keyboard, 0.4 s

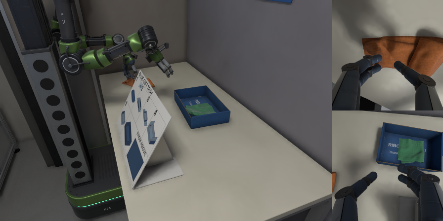R -13 423 1045, 47 87 15, 45 -9 -89, 42, tips 0 -30 145, 12 29 147, -12 29 146. L -259 569 1356, 0 100 0, 80 0 -60, 25, tips 0 22 145, 12 -20 147, -12 -20 146. Base. Camera 625, -2 53 85, 100 4 0

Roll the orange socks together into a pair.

L> a7 f24 w3 q1
